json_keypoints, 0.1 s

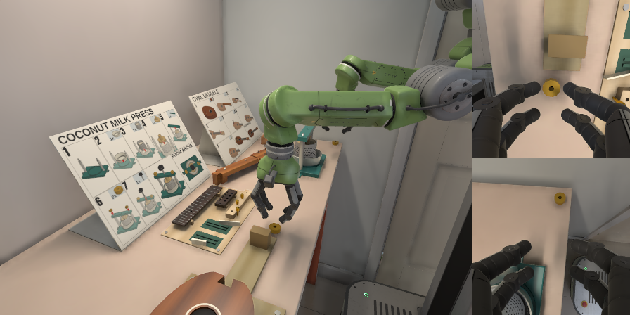R 375 -196 132, 10 -47 -88, -99 -12 -5, 46, tips 18 -31 147, 18 31 146, -18 30 146, -18 -30 146. L 455 349 62, 0 0 -100, 100 0 0, 26, tips 19 21 147, 18 -21 147, -18 -21 147, -18 21 147. Base. Camera 319 880 440, 38 -84 -40, -91 -41 -1
{"right": {"points": [362.5, -139.0, 237.2, 407.5, -191.5, 133.7, 342.4, -199.5, 130.3], "thumb": [18.4, -30.9, 146.5], "index": [18.4, 30.8, 146.0], "middle": [-18.4, 30.3, 146.2], "ring": [-18.4, -30.4, 146.0]}, "left": {"points": [454.7, 349.9, 181.5, 478.1, 349.4, 61.6, 432.1, 349.3, 61.5], "thumb": [18.5, 21.3, 146.6], "index": [18.4, -20.7, 146.8], "middle": [-18.4, -21.4, 146.5], "ring": [-18.4, 21.1, 146.7]}, "base": [0.0, 0.0, 0.000]}

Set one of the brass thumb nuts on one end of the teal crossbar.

{"right": {"points": [360.5, -168.1, 209.6, 407.9, -233.8, 115.0, 342.6, -243.4, 112.1], "thumb": [18.4, -30.2, 146.5], "index": [18.4, 31.0, 146.0], "middle": [-18.4, 29.8, 146.1], "ring": [-18.4, -29.9, 146.0]}, "left": {"points": [454.6, 350.0, 181.7, 478.2, 349.5, 61.8, 432.0, 349.4, 61.6], "thumb": [18.5, 21.5, 147.4], "index": [18.4, -21.1, 146.9], "middle": [-18.4, -21.5, 147.1], "ring": [-18.4, 21.4, 146.8]}, "base": [0.0, -0.1, 0.000]}
